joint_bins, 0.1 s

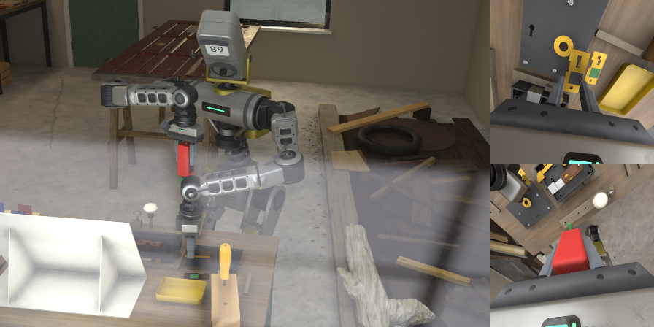R joints 100 8 -80 103 -77 99 93, 328 40 271, 0 0 -100, 6 -100 0, 42. L joints 79 38 -94 90 81 -79 -4, 479 178 59, 0 0 -100, 84 55 0, 29. Torso joints 401. Base. Camera 1733 1149 1027, -78 -49 -39, -55 84 3

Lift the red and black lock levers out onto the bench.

128 128 128 128 128 128 128 73 127 127 128 124 128 129 125 0 128 128 128 128
